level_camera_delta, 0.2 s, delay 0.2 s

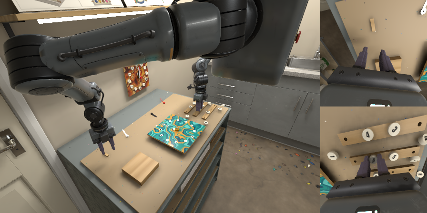R 227 594 920, 0 100 0, 60 0 80, 23. L -277 530 522, 0 100 0, 85 0 52, 36. Base. Camera 633, -4 52 85, 100 7 0

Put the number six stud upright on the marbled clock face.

R500489499500500500477 B500500500
